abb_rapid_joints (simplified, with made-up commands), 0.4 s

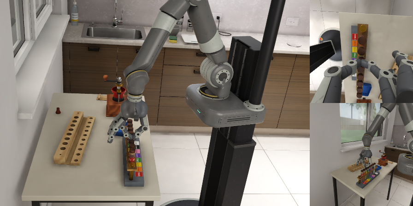R joints 1 21 11 131 -16 34 20, 452 62 186, 0 0 -100, 97 -23 0, 0, tips 0 -10 173, 30 94 177, 0 5 175, -30 94 177. Torso joints 872. Base. Camera 887 1380 1059, -33 -83 -45, -94 33 9
MoveAbsJ [1.1,20.7,10.9,130.5,-16.3,34.2,20.4], v10, fine, tool0;
g_MoveTo 0.0;
Set_thumb [0.0,-10.4,173.2];
Set_index [30.3,93.6,176.9];
Set_middle [0.0,5.4,175.4];
Set_ring [-30.3,94.1,176.6];
Set_torso [872.1];
Set_base [0.0,0.0,0.0];

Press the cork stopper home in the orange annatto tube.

MoveAbsJ [0.3,21.0,10.9,130.1,-16.4,34.4,21.1], v10, fine, tool0;
Set_thumb [0.0,17.2,158.0];
Set_index [30.3,90.8,177.8];
Set_middle [0.0,-35.4,147.6];
Set_ring [-30.3,91.1,177.8];
Set_base [0.1,0.0,0.0];
